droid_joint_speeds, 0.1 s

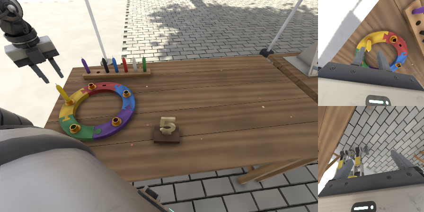R joints -6 104 31 120 -65 103 -142, 306 -352 287, 0 0 -100, 0 -100 0, 110. L joints 103 112 -95 104 -93 98 63, 242 564 151, 0 0 -100, 94 -34 0, 37. Torso joints 388. Base. Head 31 50. Camera 105 40 456, 55 33 -77, 52 -85 0

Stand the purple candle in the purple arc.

[0.00, -0.01, 0.00, 0.00, 0.00, 0.01, 0.00, 0.00, -0.10, -0.76, 0.07, -0.97, 0.04, -0.04, -0.22, 0.67, 0.000, 0.000, 0.000, 0.00, 0.00, 0.00]
